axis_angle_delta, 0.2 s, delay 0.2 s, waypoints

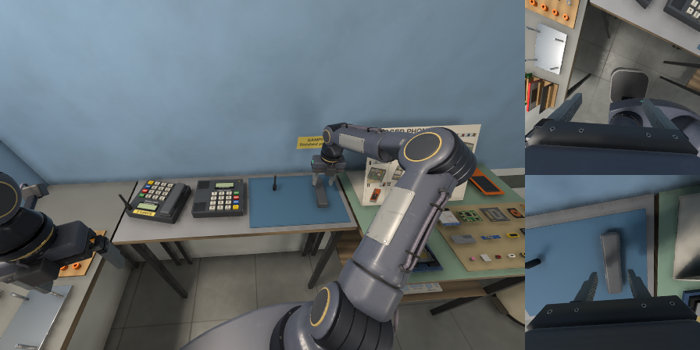R 489 -450 79, 0 0 -100, -35 -94 0, 54. L 300 231 290, 0 0 -100, 0 -100 0, 110. Base. Camera 47 -29 702, 65 -25 -72, -35 -94 0

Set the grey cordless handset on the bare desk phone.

right position: 0.0 0.0 -3.7
left position: 0.0 0.1 0.0; rotation: -0.46 -0.89 0.02 0.1
base: 0.0 0.0 0.0
